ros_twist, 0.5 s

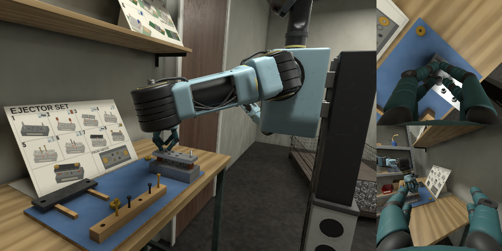R 473 -320 1157, 46 89 -7, 89 -46 2, 112, tips 19 -66 131, 19 66 131, -19 66 131, -19 -66 131. L 460 102 977, 18 -20 -96, -75 -66 0, 0, tips 19 7 130, 19 -7 130, -19 -15 131, -19 14 131. Base. Camera 5 774 1226, 46 -87 -20, -88 -47 4

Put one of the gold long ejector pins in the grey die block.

right_twist: {linear: {x: 0.000, y: 0.000, z: 0.000}, angular: {x: 0.00, y: 0.00, z: 0.00}}
right_gripper: {position: 0.112}
right_thumb: {thumb_x: 0.000, thumb_y: 0.000, thumb_z: 0.000}
right_index: {index_x: 0.000, index_y: 0.000, index_z: 0.000}
right_middle: {middle_x: 0.000, middle_y: 0.000, middle_z: 0.000}
right_ring: {ring_x: 0.000, ring_y: 0.000, ring_z: 0.000}
left_twist: {linear: {x: 0.000, y: 0.000, z: 0.000}, angular: {x: 0.00, y: 0.00, z: 0.00}}
left_gripper: {position: 0.021}
left_thumb: {thumb_x: 0.000, thumb_y: 0.021, thumb_z: 0.003}
left_index: {index_x: 0.000, index_y: -0.023, index_z: 0.002}
left_middle: {middle_x: 0.000, middle_y: -0.016, middle_z: 0.002}
left_ring: {ring_x: 0.000, ring_y: 0.016, ring_z: 0.002}
cmd_vel: {linear: {x: 0.000, y: 0.000}, angular: {z: 0.000}}
